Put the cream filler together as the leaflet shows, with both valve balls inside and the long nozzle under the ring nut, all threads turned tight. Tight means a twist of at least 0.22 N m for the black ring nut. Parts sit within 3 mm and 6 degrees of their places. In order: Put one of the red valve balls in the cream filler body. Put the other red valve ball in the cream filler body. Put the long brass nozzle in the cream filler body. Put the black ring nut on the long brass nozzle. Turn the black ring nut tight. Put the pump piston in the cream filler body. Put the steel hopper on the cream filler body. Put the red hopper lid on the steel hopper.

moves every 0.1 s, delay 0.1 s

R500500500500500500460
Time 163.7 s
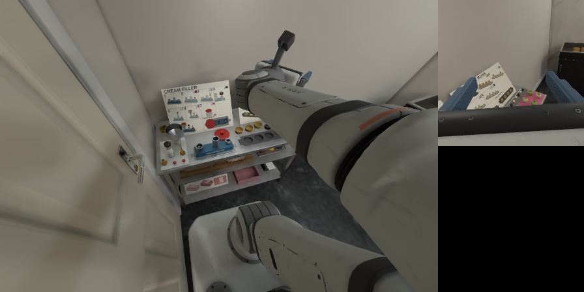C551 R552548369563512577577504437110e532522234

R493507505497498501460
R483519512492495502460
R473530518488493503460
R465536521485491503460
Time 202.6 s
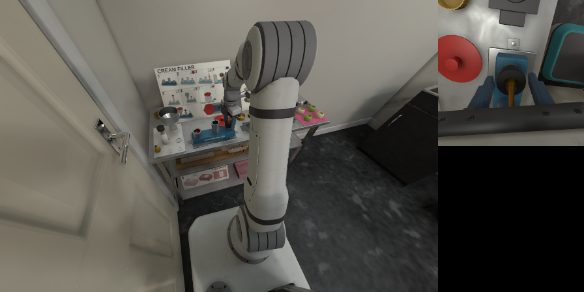C551 R511631396500600500555500417054e520524316

R500499499500443500500
R500500500500444500500
R500500500500461500500
hold
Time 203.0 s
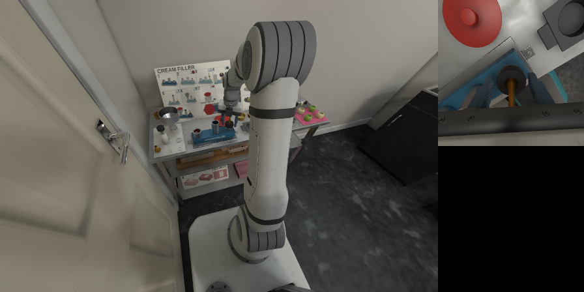C551 R511631396500600500598500482054e519524316

R500499499500497500500
hold
R500500500
R500500500500500500484
hold
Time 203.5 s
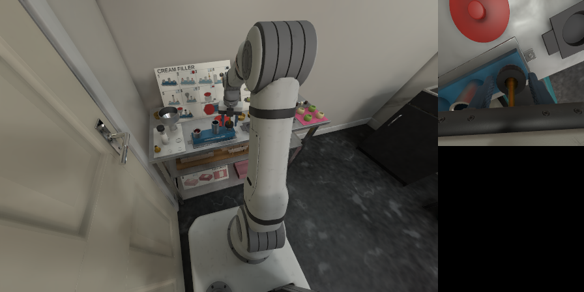C551 R511630396500600500599500488054e519523316

hold
hold
hold
hold
R500500500500502500500
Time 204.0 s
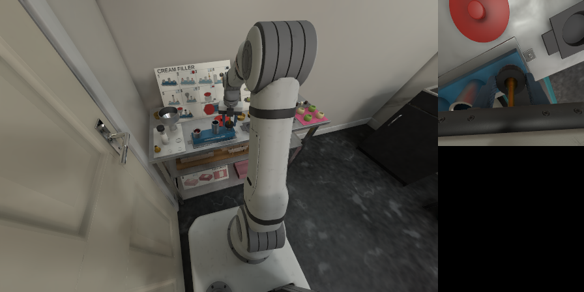C551 R511630396500600500599500489045e519523316

R500500500500519500490
R500500500500541500500
R500500500500554500500
R500500500500557500500
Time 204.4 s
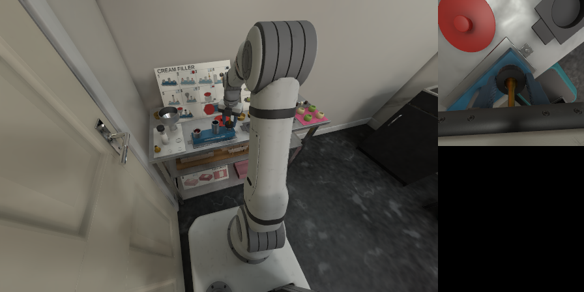C551 R511630396500600500588500452045e520523316

R500500500500557500500
R500500500500558500500
R500500500500558500500
R500500500500557500500
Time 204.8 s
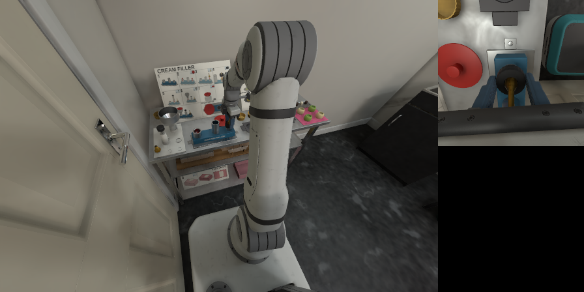C551 R511631396500600500524500403045e520523316

R500500500500557500500
R501500500500558500500
R500500499500558500500
R500500499500557500500
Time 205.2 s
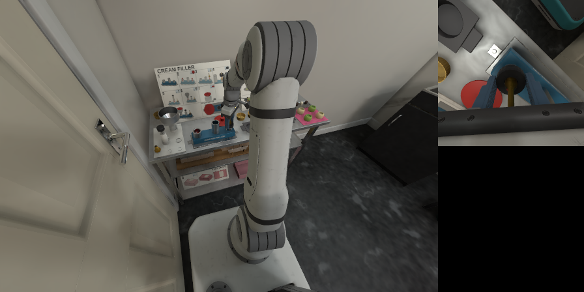C551 R511631396500600500444500417045e520524316

R500500499500557500500
R500500499500558500500
R500500499500558500500
R500500499499558500500
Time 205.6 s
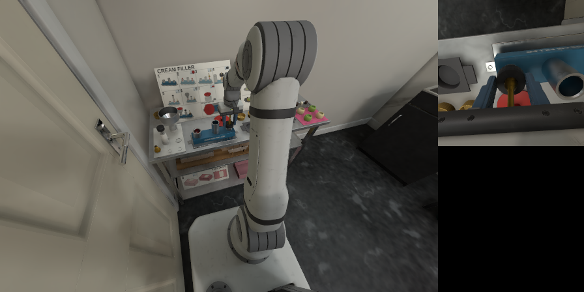C551 R511631396500600501401500486045e520523316

R500500499499557500500
R500500499500557500500
R499500499500558500500
R499500499500558500500
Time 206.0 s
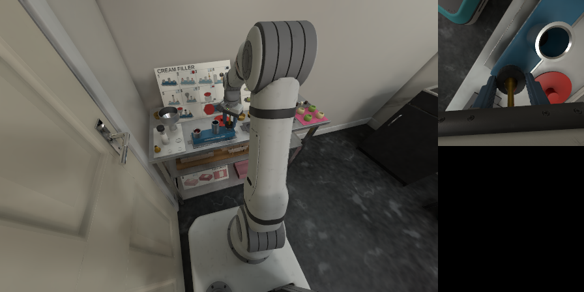C551 R511631396500600501423500564045e520524316

R499500499500557500500
R499500499500557500500
R499500499500558500500
R499500499500558500500
